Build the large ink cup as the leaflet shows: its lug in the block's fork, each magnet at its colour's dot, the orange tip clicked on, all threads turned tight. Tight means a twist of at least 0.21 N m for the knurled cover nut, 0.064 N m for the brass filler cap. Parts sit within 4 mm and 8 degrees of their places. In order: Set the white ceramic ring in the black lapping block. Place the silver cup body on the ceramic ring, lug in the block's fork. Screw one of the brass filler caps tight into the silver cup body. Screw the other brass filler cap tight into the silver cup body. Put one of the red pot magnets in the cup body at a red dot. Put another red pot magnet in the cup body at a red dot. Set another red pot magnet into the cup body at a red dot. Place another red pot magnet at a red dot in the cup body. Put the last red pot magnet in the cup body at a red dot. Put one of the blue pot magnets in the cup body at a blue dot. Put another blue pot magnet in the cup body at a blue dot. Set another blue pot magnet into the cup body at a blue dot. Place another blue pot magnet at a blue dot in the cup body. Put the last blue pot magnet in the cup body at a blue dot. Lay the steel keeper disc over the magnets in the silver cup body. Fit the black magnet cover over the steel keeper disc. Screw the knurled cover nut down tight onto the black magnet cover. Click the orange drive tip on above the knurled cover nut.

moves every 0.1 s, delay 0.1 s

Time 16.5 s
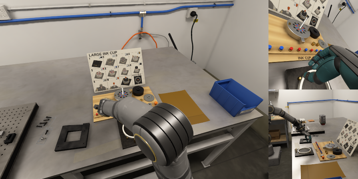C541 R481639365493600506552498586018t513524604i518555605m503555605e513552285

hold
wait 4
R500501500
hold
hold
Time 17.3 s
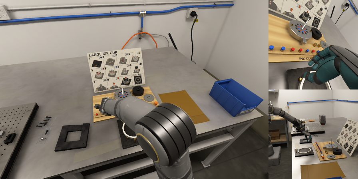C541 R480639365492600505550500587018t513524604i518555605m503555605e514551285

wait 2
Rt500497501i500505502m501497498
Rt499486502i498516502m501487488
Rt500474501i497525501m501483474
Rt500472499i496527498m501485467
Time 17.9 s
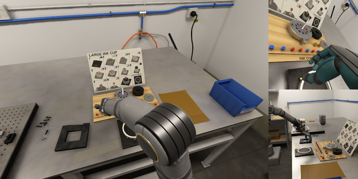C541 R480639365492600505550500587027t512516606i517565607m504546597e514552285

Rt501478497i497519496m501494474
Rt500488497m501500484
Rm501501492
hold
